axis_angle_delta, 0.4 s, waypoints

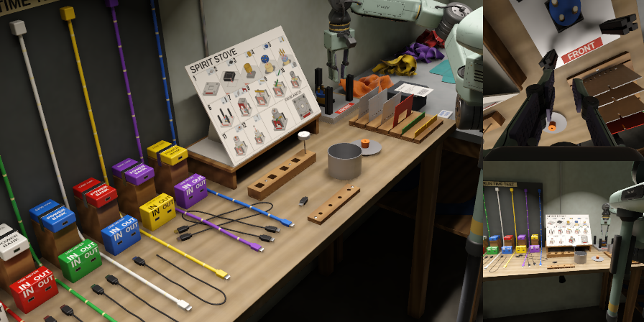R 708 25 1025, 1 0 -100, -29 -96 0, 24. Base. Camera -484 1326 1703, 70 -52 -49, -63 -78 -8

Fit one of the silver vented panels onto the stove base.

position: -4.2 -3.9 -0.3; rotation: 0.01 0.01 -1.00 36.2
base: 0.0 0.0 0.0
